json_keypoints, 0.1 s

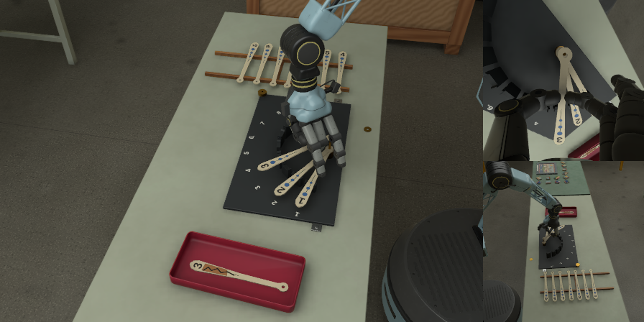R 637 -19 70, -8 16 -98, -41 89 18, 5, tips 0 -17 159, 30 95 176, 0 12 160, -30 95 176. Camera 855 937 1008, -3 -70 -71, -100 8 -4
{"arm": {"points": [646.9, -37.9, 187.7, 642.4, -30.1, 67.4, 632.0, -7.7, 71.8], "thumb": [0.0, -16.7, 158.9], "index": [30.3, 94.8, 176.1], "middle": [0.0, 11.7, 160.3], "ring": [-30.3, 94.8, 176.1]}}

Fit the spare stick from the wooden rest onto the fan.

{"arm": {"points": [645.2, -37.7, 185.5, 639.5, -27.7, 65.7, 631.1, -9.9, 69.2], "thumb": [0.0, -12.1, 156.9], "index": [30.3, 94.6, 176.1], "middle": [0.0, 3.1, 154.9], "ring": [-30.3, 94.4, 176.2]}}
